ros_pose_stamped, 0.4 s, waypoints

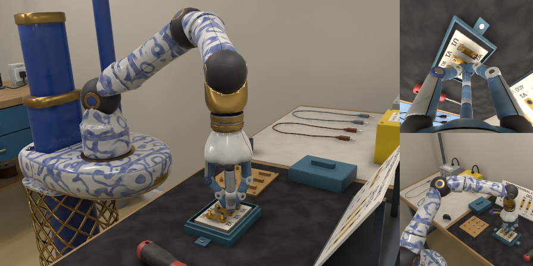R 568 -155 50, 1 -1 -100, 100 5 1, 0, tips 0 -7 145, 6 3 145, -7 4 145. Base. Camera 900 -715 402, -55 78 -31, 83 56 -5
pose: {position: {x: 0.5677, y: -0.1551, z: 0.0502}, orientation: {x: 0.688, y: 0.725, z: 0.001, w: 0.005}}
gripper: {position: 0.0000}
thumb: {thumb_x: 0.0000, thumb_y: -0.0071, thumb_z: 0.1447}
index: {index_x: 0.0060, index_y: 0.0033, index_z: 0.1452}
middle: {middle_x: -0.0066, middle_y: 0.0043, middle_z: 0.1451}
base: {forward: 0.0000, left: 0.0000, turn_left: 0.000}

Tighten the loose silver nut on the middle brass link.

pose: {position: {x: 0.5669, y: -0.1554, z: 0.0458}, orientation: {x: 0.938, y: 0.346, z: 0.000, w: 0.003}}
thumb: {thumb_x: 0.0000, thumb_y: -0.0024, thumb_z: 0.1425}
index: {index_x: -0.0022, index_y: -0.0016, index_z: 0.1407}
middle: {middle_x: 0.0008, middle_y: -0.0007, middle_z: 0.1407}
base: {forward: -0.0001, left: -0.0001, turn_left: 0.000}
